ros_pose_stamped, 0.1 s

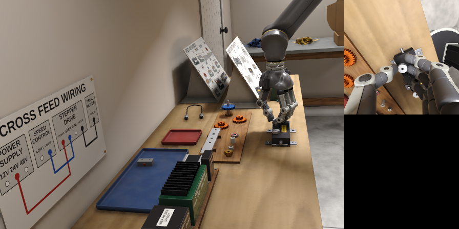R 508 -161 59, 1 0 -100, -100 9 -1, 20, tips 0 -20 175, 30 15 177, 0 23 178, -30 15 177. Base. Camera -36 990 520, 64 -70 -32, -76 -64 -11
pose: {position: {x: 0.5076, y: -0.1613, z: 0.0585}, orientation: {x: -0.675, y: 0.738, z: -0.003, w: 0.003}}
gripper: {position: 0.0202}
thumb: {thumb_x: 0.0000, thumb_y: -0.0203, thumb_z: 0.1751}
index: {index_x: 0.0303, index_y: 0.0155, index_z: 0.1765}
middle: {middle_x: 0.0000, middle_y: 0.0233, middle_z: 0.1782}
ring: {ring_x: -0.0303, ring_y: 0.0151, ring_z: 0.1766}
base: {forward: 0.0000, left: 0.0000, turn_left: 0.000}

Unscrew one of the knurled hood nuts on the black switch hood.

pose: {position: {x: 0.5057, y: -0.1613, z: 0.0568}, orientation: {x: -0.639, y: 0.769, z: 0.002, w: 0.002}}
gripper: {position: 0.0218}
thumb: {thumb_x: 0.0000, thumb_y: -0.0218, thumb_z: 0.1751}
index: {index_x: 0.0303, index_y: 0.0164, index_z: 0.1765}
middle: {middle_x: 0.0000, middle_y: 0.0248, middle_z: 0.1782}
ring: {ring_x: -0.0303, ring_y: 0.0158, ring_z: 0.1767}
base: {forward: 0.0001, left: 0.0000, turn_left: 0.000}
